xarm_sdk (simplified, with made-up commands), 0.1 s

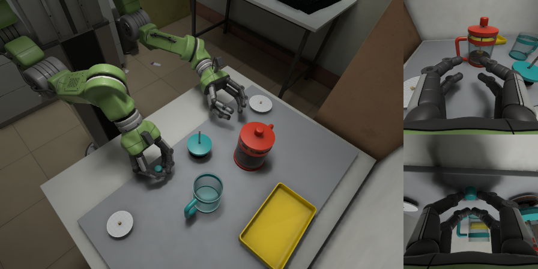R 563 -122 40, 53 4 -85, -8 100 0, 21, tips 18 -18 147, 18 18 146, -18 8 146, -18 -8 146. L 581 151 85, 95 -21 -24, -21 -98 0, 30, tips 18 23 147, 18 -23 147, -18 -23 147, -18 23 147. Base. Camera 825 -265 600, -39 44 -81, 71 70 4
right.set_servo_cartesian([562.8, -121.8, 39.7, 180.0, 32.0, -175.4])
right.set_gripper_position(140)
right.move_thumb(18.3, -18.4, 146.6)
right.move_index(18.4, 18.4, 146.4)
right.move_middle(-18.4, 7.7, 146.1)
right.move_ring(-18.4, -7.7, 146.1)
left.set_servo_cartesian([581.2, 151.1, 84.6, 178.9, -76.2, -11.3])
left.set_gripper_position(200)
left.move_thumb(18.4, 23.2, 146.6)
left.move_index(18.4, -22.6, 146.7)
left.move_middle(-18.4, -23.4, 146.9)
left.move_ring(-18.4, 22.8, 147.0)
base.move(0.0, 0.0, 0.0)

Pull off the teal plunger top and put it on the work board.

right.set_servo_cartesian([562.9, -121.9, 55.9, 180.0, 32.0, -176.4])
right.set_gripper_position(237)
right.move_thumb(18.2, -26.4, 146.6)
right.move_index(18.4, 27.4, 146.3)
right.move_middle(-18.4, 21.7, 146.1)
right.move_ring(-18.4, -21.7, 146.1)
left.set_servo_cartesian([581.4, 151.1, 84.4, 178.9, -76.2, -11.2])
left.move_thumb(18.4, 23.0, 146.9)
left.move_index(18.4, -22.9, 146.8)
left.move_middle(-18.4, -23.4, 147.2)
left.move_ring(-18.4, 23.5, 146.6)
base.move(0.1, 0.0, 0.0)
